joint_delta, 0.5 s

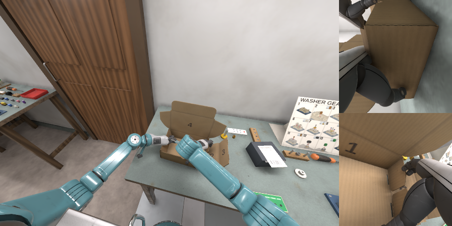R joints 36 2 -58 86 -13 -107 88, 462 -59 61, 1 -6 -100, 77 -63 5, 96, tips 15 -35 106, 22 126 109, 4 128 110. L joints 17 20 -22 80 84 -37 -119, 538 126 36, 74 -18 -64, 1 97 -26, 16, tips 14 -33 123, 21 -64 124, 4 -64 125. Torso joints 369. Base. Head 13 42. Camera 126 19 632, 72 17 -67, 23 -97 0

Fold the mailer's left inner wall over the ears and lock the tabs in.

R500497505485508507499500t501500500i500496503m501500500 L510495499462520496460484t502483495i500512497m500507498 T499
